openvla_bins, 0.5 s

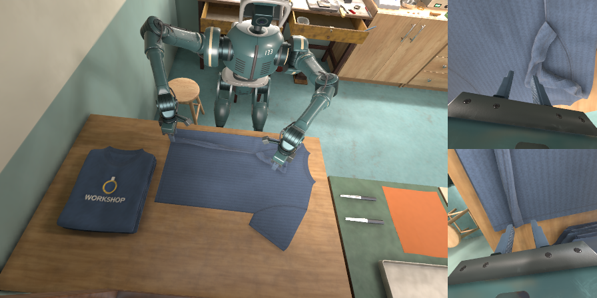R -232 -62 964, -7 54 84, -8 84 -54, 36. L 231 65 917, -7 53 84, 58 -67 47, 36. Base. Camera 1663, 7 -54 -84

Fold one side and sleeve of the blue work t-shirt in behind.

128 127 124 128 128 128 82 128 126 124 128 128 128 84 128 128 128
